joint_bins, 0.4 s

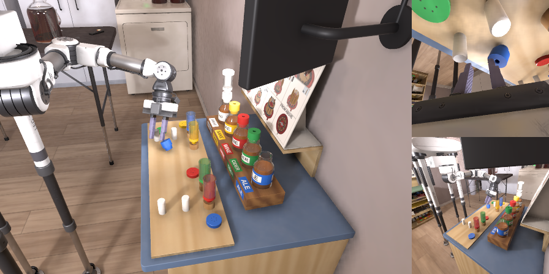R joints -100 90 98 118 64 84 95, 531 180 54, -15 -47 -87, 94 -33 2, 30. Torso joints 621. Base. Camera 674 -652 606, 3 83 -56, 100 -3 1

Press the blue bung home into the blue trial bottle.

128 128 128 128 128 128 128 69 128 128 128 128
